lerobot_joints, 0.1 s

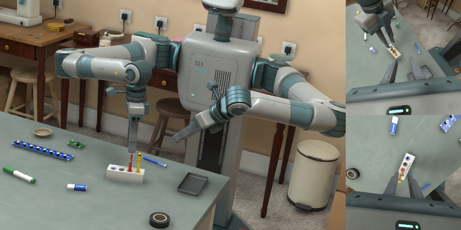R joints 91 33 -79 106 93 -100 135, 577 -133 129, 0 0 -100, -88 -48 0, 32. L joints 91 37 -80 97 -53 72 -53, 567 33 204, -24 -67 -71, -94 34 0, 40. Torso joints 561. Camera 2142 476 931, -89 -27 -37, -33 94 11
{"right_j1.pos": 90.7, "right_j2.pos": 32.5, "right_j3.pos": -79.2, "right_j4.pos": 106.1, "right_j5.pos": 93.3, "right_j6.pos": -100.4, "right_j7.pos": 135.2, "right_grip.pos": 25, "left_j1.pos": 90.6, "left_j2.pos": 37.4, "left_j3.pos": -79.5, "left_j4.pos": 97.0, "left_j5.pos": -53.3, "left_j6.pos": 71.7, "left_j7.pos": -52.7, "left_grip.pos": 31, "t1.pos": 561.1}

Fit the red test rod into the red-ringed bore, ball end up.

{"right_j1.pos": 98.5, "right_j2.pos": 34.7, "right_j3.pos": -80.3, "right_j4.pos": 105.5, "right_j5.pos": 100.5, "right_j6.pos": -101.9, "right_j7.pos": 133.8, "right_grip.pos": 25, "left_j1.pos": 90.7, "left_j2.pos": 37.3, "left_j3.pos": -79.5, "left_j4.pos": 97.0, "left_j5.pos": -53.3, "left_j6.pos": 71.7, "left_j7.pos": -52.6, "left_grip.pos": 31, "t1.pos": 560.8}
